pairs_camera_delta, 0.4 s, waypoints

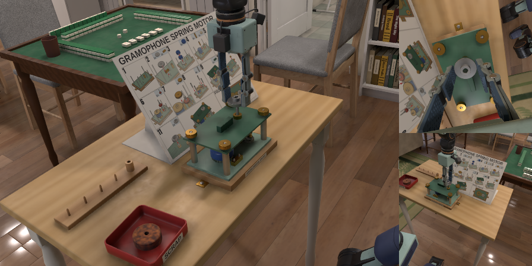R 88 -92 978, 10 84 53, 79 26 -56, 43. Camera 611, -10 -84 -53

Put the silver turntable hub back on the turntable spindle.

position x=+1 y=+3 z=+2 grip=-8
